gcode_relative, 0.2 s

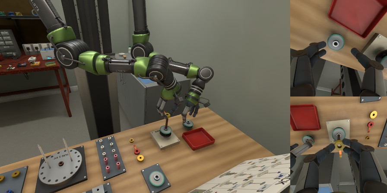R 392 244 165, 0 0 -100, 0 -100 0, 19, tips 0 -18 146, 12 18 147, -12 18 146. L 366 404 76, 0 0 -100, 33 -94 0, 63, tips 0 41 146, 12 -39 147, -12 -40 147. Base. Camera 821 -75 561, -78 37 -51, 41 91 3

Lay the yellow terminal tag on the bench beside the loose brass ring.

T1 G91 G1 X-11.7 Y-22.3 Z10.6 A0.0 B0.0 C0.0 S3.8
T2 G91 G1 X5.0 Y-30.2 Z36.3 A0.0 B-0.1 C-2.6 S64.3
